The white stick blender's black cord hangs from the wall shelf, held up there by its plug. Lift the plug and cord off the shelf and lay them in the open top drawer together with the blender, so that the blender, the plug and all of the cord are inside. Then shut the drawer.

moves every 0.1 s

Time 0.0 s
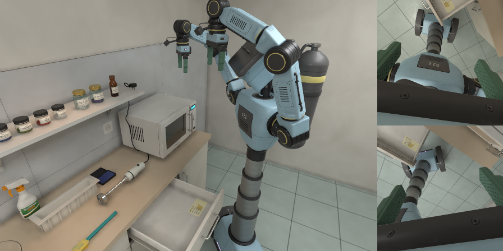C528 R491569550500600500473500596110e543544594 L527549477500600499473501596110e581532441

hold
R499500500
R497501500499500501500
R492504500497500503500e502501503
R486506501495500505500e504501505
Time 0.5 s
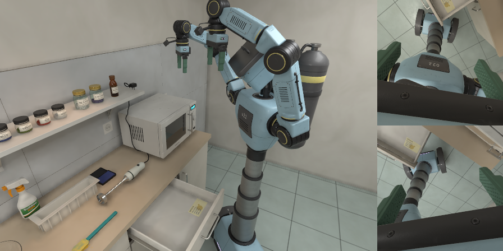C528 R489569550498600498473501596110e543544595 L527549477500600499473501596110e581532441

R481508502493500508500e505501507
R476509503492500510500e506503509
R471510504491500512500e507504510
R467510506491500514500e508504512
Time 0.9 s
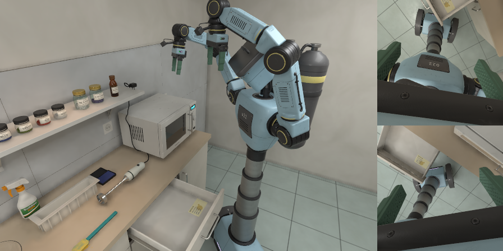C528 R479573551484598487473508596110e545545598 L527549477500600499473501596110e581532441

R464510509490499517500e509505514
R461509513490499519500e511506515
R460508517490500520500e511507515
R460506520491501521500e511508516
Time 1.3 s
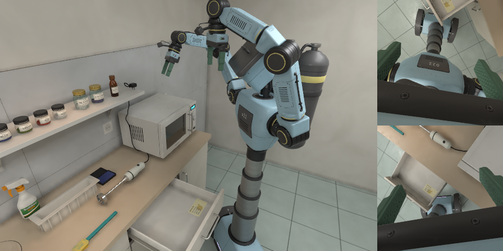C528 R463577557460588473469514594110e549548604 L527549477500600499473501596110e581532441

R461505523492501522500e511508516
R464504525493501523500e511509516
R468503528494501523500e511510515
R472502529496502522500e510510514
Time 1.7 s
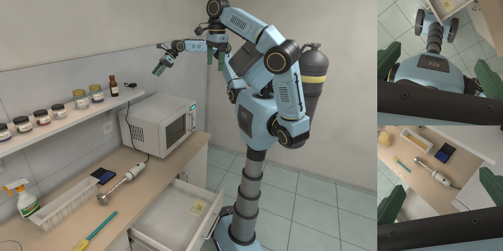C528 R447579568434567466465513593110e553552611 L527549477500600499473501596110e581532441

R476501529497503521500e509510513
R480501529498503520500e509509512
R484501528498504518500e508509511
R488501525499504516500e507508509
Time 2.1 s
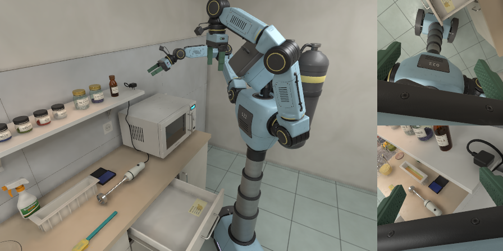C528 R438580580416544467466506594110e557556616 L527549477500600499473501596110e581532441

R492501521500503514500e506507507
R495501517500503511500e505505506
R496501514499503509500e503504505
R497501510500502506500
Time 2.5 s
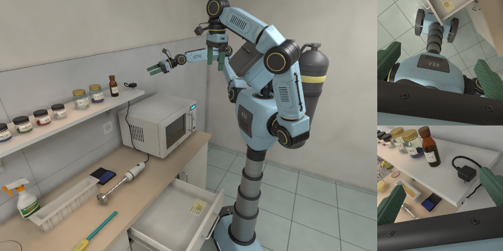C528 R436581588409529471470501595110e559559619 L527549477500600499473501596110e581532441

R499501506500501503500
hold
R500500500
hold
hold
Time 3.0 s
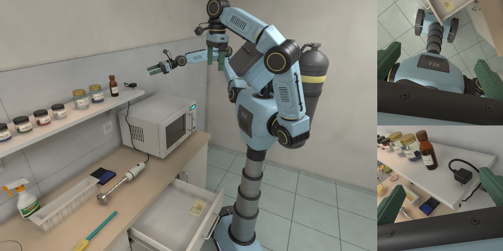C528 R435581589408526472471500596110e559559620 L527549477500600499473501596110e581532441

hold
hold
Re500506504
Re500510507
Re499512509
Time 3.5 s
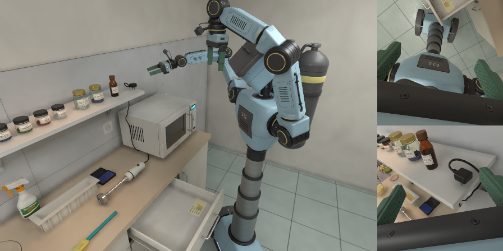C528 R435581589408526472471500596110e559562621 L527549477500600499473501596110e581532441

R500499500e499515510
Re498520512
Re496526514
R500499501e494531516
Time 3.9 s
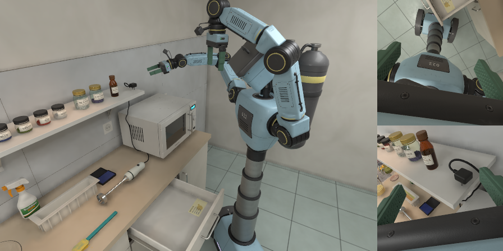C528 R435581589408526472471500596110e557570626 L527549477500600499473501596110e581532441

Re491538516
R500499500500500501500e487540513
Re486542510
R500499500e487534506
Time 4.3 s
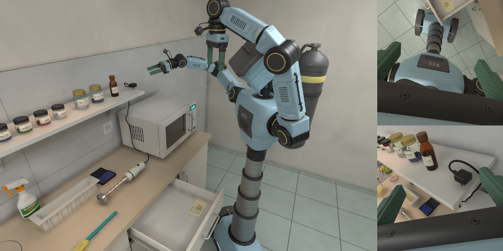C528 R435581589408526471471500596110e553586632 L527549477500600499473501596110e581532441

R500500501e494518503
Re498505501
hold
hold
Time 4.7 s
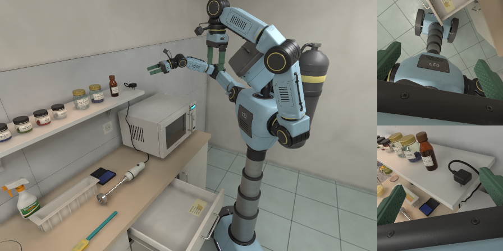C528 R435581589408526472471500596110e551591633 L527549477500600499473501596110e581532441

R500502500500500500491
R499508501500501502500
R497516501499503505477e501520504
R493526501498504507500e503513503
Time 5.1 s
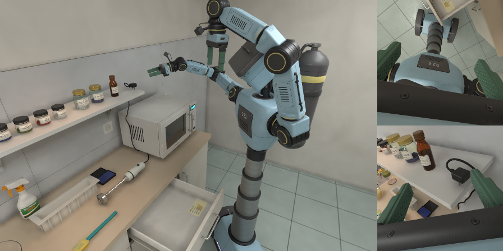C528 R434585590406521474473500596081e551596633 L527549477500600499473501596110e581532441

R491533501497505508485e505509503
R488533501497508505500e493521501
R482526501498512499500
R477516503499515493500
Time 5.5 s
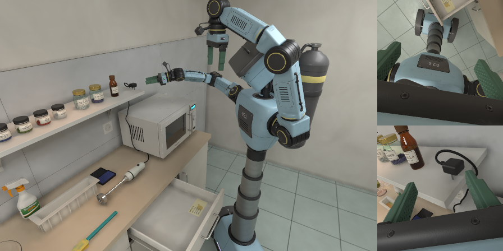C528 R428598590402517487487502599072e547605633 L527549477500600499473501596110e581532441

R478508505499515489500
R480502503499513488500
R482500502499513487500
R482501502500513487500
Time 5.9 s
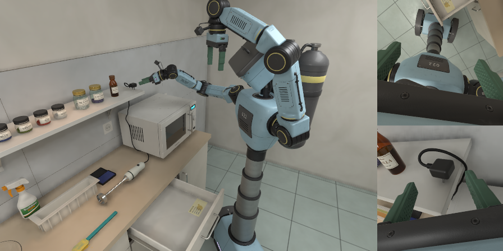C528 R419599591407535505507504600072e527620622 L527549477500600499473501596110e581532441

R482502502500513487500
R482502502499513487500
R482501501499513487500
R481505502500511489500
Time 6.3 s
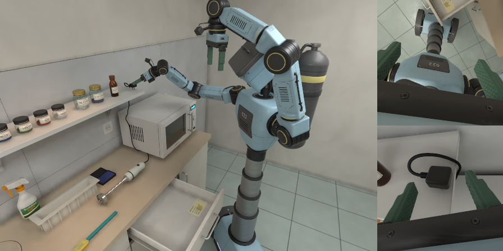C528 R412600591417552521526501597072e512618607 L527549477500600499473501596110e581532441

R478511504500507493500
R479514506500504496500
R483512506
R489508504
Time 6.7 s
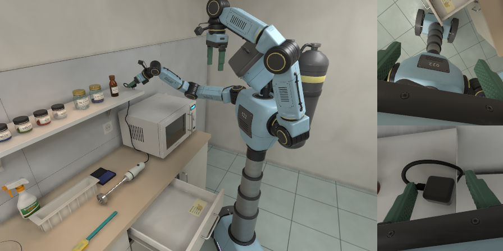C528 R404605593422557526531500595072e506616599 L527549477500600499473501596110e581532441

hold
hold
R501500501500500500460
R500500501500500500460
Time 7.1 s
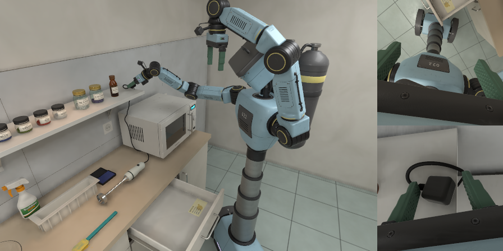C528 R403605593421556526531499595057e506616598 L527549477500600499473501596110e581532441

R500500500500500500460
R500500500500500500490
R500501500500500500490
R500501500500500500490
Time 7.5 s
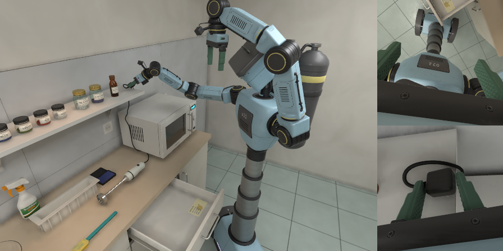C528 R403605593421556526531499595046e506616598 L527549477500600499473501596110e581532441

R499502500500500500490
R499502500500500500490
R499502500499500500490
R499502499499500500490
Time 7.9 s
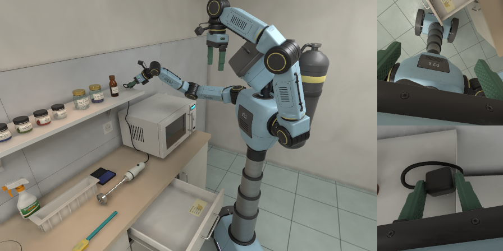C528 R403605594421556526531500595043e506616598 L527549477500600499473501596110e581532441

R499502499500500499490
hold
hold
R502494499
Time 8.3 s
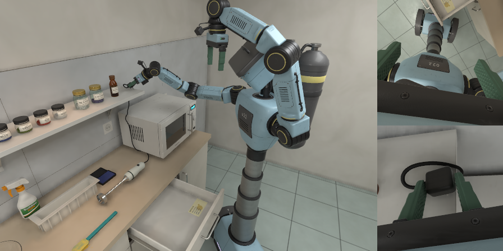C528 R403605593421556526531499595043e506616598 L527549477500600499473501596110e581532441

R506484497499499500500
R511474495499499500490
R519471493499498500490
R531483489500496499490
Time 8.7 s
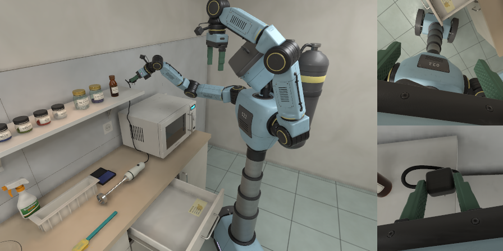C528 R410595591421557524529500596040e506612598 L527549477500600499473501596110e581532441

R541500487500495499500
R545516484499494498500
R545524482499493498500
R541528475500492497500
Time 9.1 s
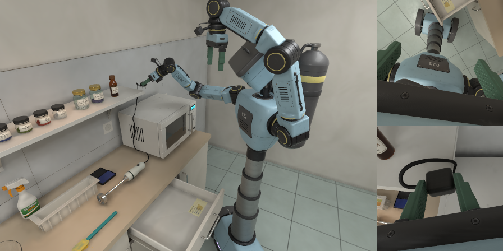C528 R428601584420558516520500598040e514619609 L527549477500600499473501596110e581532441

R536531468500491496500e519511518
R529532462499491496500
R524532458499491497500
R519531454499490496500
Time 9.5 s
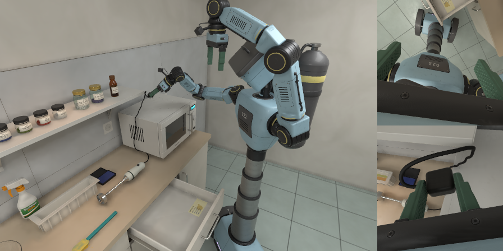C528 R441615568422562506507500600040e519624614 L527549477500600499473501596110e581532441

R515529452499490496500
R511529451499491497500
R509528451499491497500
R509528451499491497500
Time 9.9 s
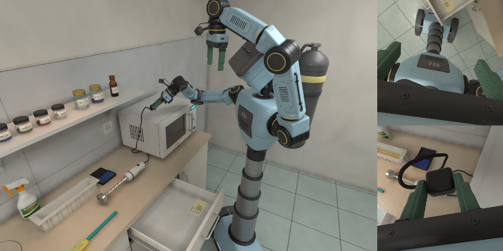C528 R445627547425566494494501600040e515631607 L527549477500600499473501596110e581532441

R509527451499491497500
R509528450499491497500
R510528452499491497500
R510528452499491498500e492514476
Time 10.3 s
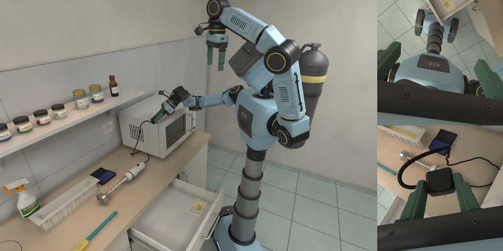C528 R450639526429569484481503598040e511638596 L527549477500600499473501596110e581532441

R511528452499491498500
R511528453499491497500
R512529453499491497500
R512529453500492497500
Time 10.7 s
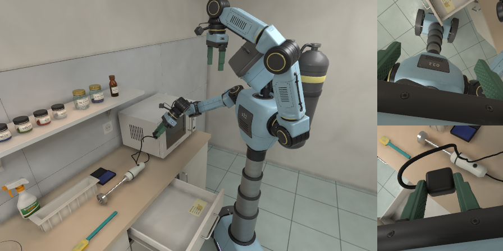C528 R455651505435571474468505595040e509645585 L527549477500600499473501596110e581532441

R513529453500492497500
R514529454499491497500
R514530454499491498500
R514530454499491498500
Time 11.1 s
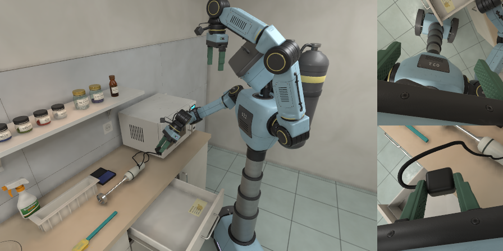C528 R460664485441573466457506590040e508652573 L527549477500600499473501596110e581532441

R515530454499491497500e502511474
R515530455499491497500e503509474
R515530456499491497500e505510473
R516531456499491497500e507511471
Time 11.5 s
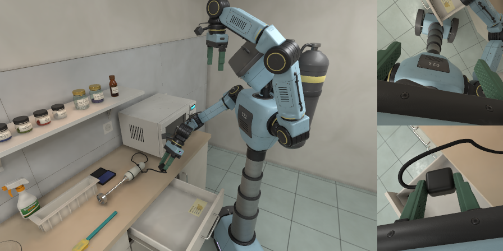C528 R467678466450576458446510583040e510656560 L527549477500600499473501596110e581532441

R516531456499492498500e507510471
R516531455499492498500
R517531455499491497500
R517530456499491497500
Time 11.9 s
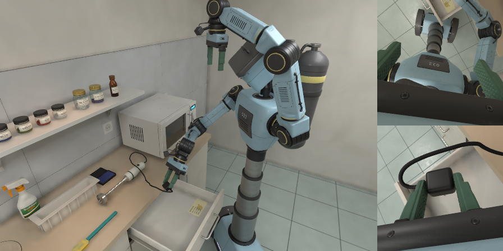C528 R474691447458577452436512576040e514660547 L527549477500600499473501596110e581532441

R516530457499491497500
R516529459499492497500
R514527462499493498500
R511521471499495498500
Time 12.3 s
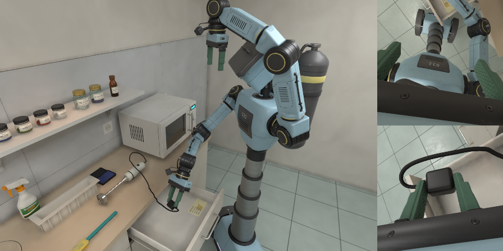C528 R481704430466578447428515568040e519661532 L527549477500600499473501596110e581532441

R507513481499496499500
R504506491
hold
hold
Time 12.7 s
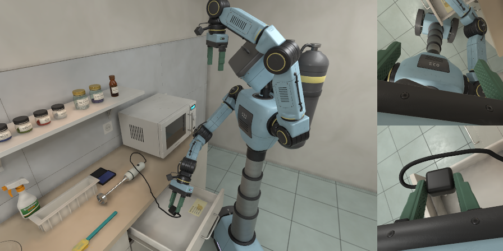C528 R482706426468578446427516566040e521661528 L527549477500600499473501596110e581532441

hold
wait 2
R500503500 L500503500
R500509500e498506501 L500509500e500508500
R500516500e497514501 L500515500e500517501
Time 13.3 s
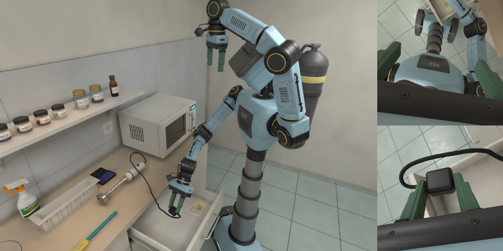C528 R482708426468578446427516566040e521662528 L527551477500600499473501596110e581533441

R499521500e499521501 L500521500e500522500
R500524500e501523500 L500525500e501521497
R500525500e502522500 L500526500e502520496
R500521500e500520500 L500522500e501520499
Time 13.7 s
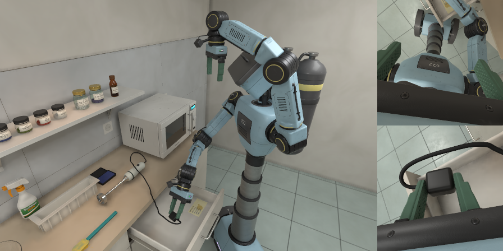C528 R482718426468578446427516566040e521671528 L527561477500600499473501596110e581542440

R500519499e500520500 L500520500e500521500
R500520500e500521500 L500520500e500521500
R500522500e500521500 L500521500e500521500
R500521500e500521501 L500521500e500521500
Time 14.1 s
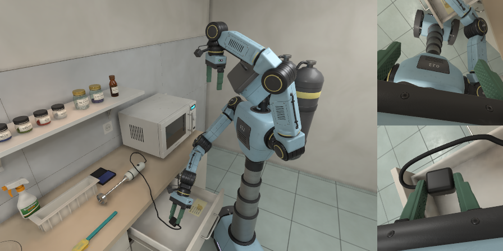C528 R482727426468578446427516566040e521680528 L527570477500600499473501596110e581551440

R500521500e500521501 L501521500e500521500
R500520500e500521501 L500521500e500521500
R500520500e500521501 L500519500e500521501
R500520500e500521501 L500520500e500521501
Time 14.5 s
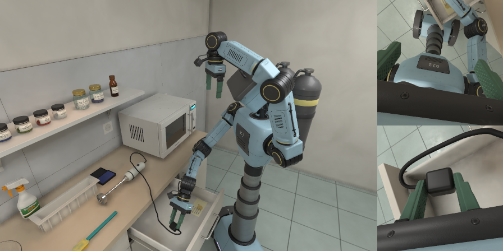C528 R482736426468578446427516566040e521689528 L527579477500600499473501596110e581560440

R500521500e500521500 L500521500e500521500
R500520500e500521501 L500520500e500521500
R500519500e499521501 L500519500e499521501
R500516500e498520501 L500516500e498522503
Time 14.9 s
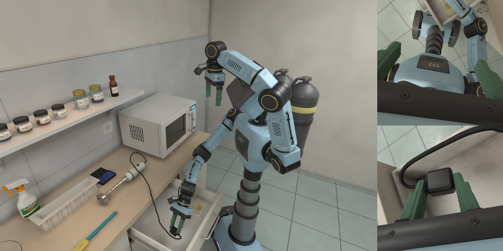C528 R482745426468578446427516566040e521698528 L527588477500600499473501596110e581569440

R500510500e498514501 L500511500e498516503
Re499506501
hold
hold
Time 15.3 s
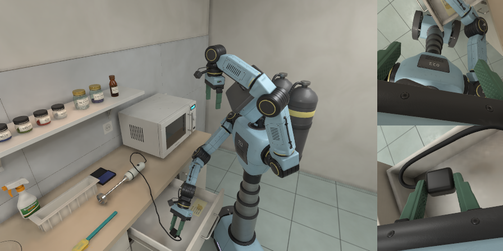C528 R482747426468578446427516566040e520701528 L527590477500600499473501596110e581574441

hold
R500502500
R500508501
R499515502
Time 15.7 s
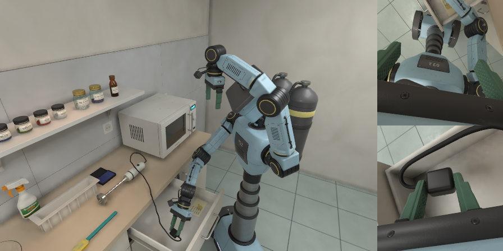C528 R482748426468578446427516566040e520701528 L527590477500600499473501596110e581573441

R499524503
R499530503
R499529501
R500525500
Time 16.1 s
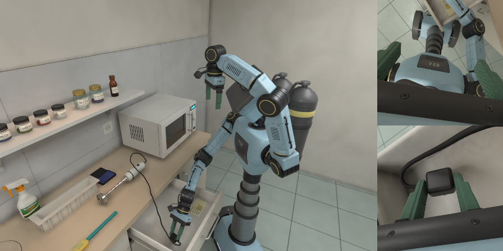C528 R481760427468578446427516566040e523704527 L527590477500600499473501596110e581573441

R501521500500500499500
R500517500500500499522
R500509500
hold
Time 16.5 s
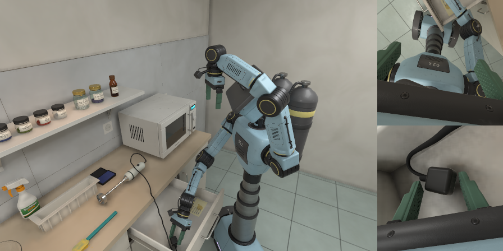C528 R481767427469578446427517566061e526705524 L527590477500600499473501596110e581573441

hold
R500500500
hold
L500500500
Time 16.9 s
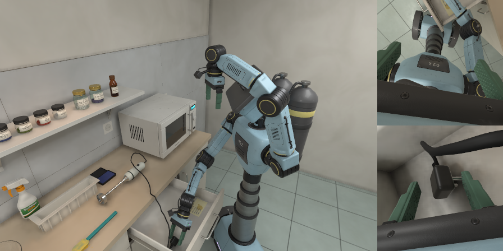C528 R481767427469578446427517566062e526705524 L527590477500600499473501596110e581573441

hold
hold
hold
R500499501
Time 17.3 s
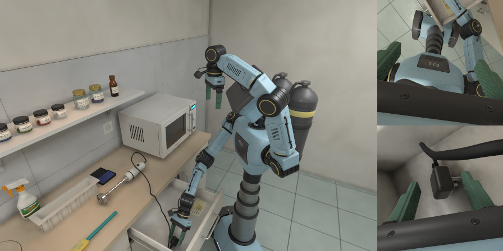C528 R481767427469578446427517566062e526705524 L527590477500600499473501596110e581573441

R503493505
R506484511
R510472519
R513462525e488505537
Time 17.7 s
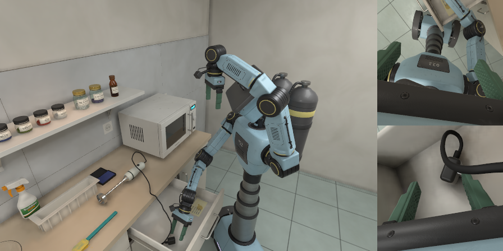C528 R484760432469578446427517566062e524707532 L527590477500600499473501596110e581573441

R510454523501500501500e485497532
R505449518502499501500
R499446511502498501500
R494444507503498501500
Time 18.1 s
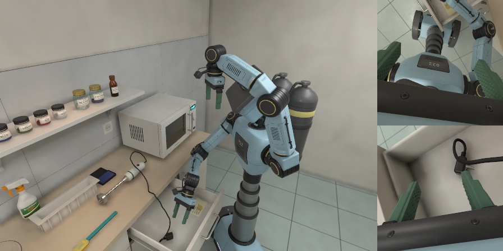C528 R487739440468578447426514566062e517704542 L527590477500600499473501596110e581573441

R491444507504498501500
R487446509504498501500
R481451516505497501500
R474457522505497502500
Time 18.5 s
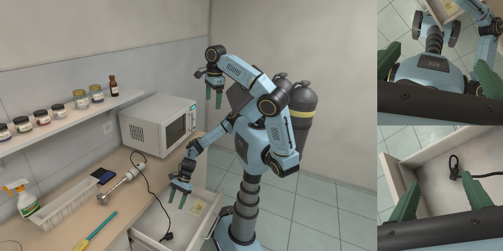C528 R481716444469581451424509564062e509693542 L527590477500600499473501596110e581573441

R467466529506497502500
R463475534506497502500
R460484537506496502500e486478524
R459491538506496502503
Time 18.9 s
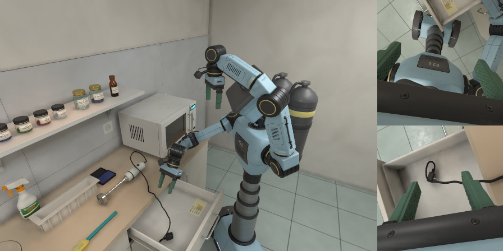C528 R466704458468584456420502560062e502684550 L527590477500600499473501596110e581573441

R458493539506497503500
R458494539506497503505
R458496539506497502500
R457498539505498502504
